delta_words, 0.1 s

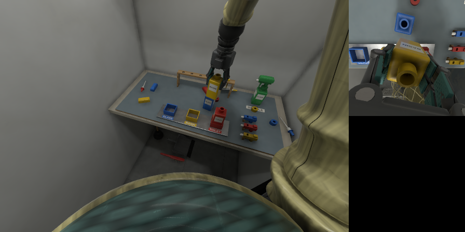R 201 387 545, 1 100 0, 80 0 -59, 55. Camera 643, 0 76 65, 100 0 0

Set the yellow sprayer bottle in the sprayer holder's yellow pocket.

R left 59 down 22 near 17 tipnear 1 ccw 11 tipleft 1 close 10
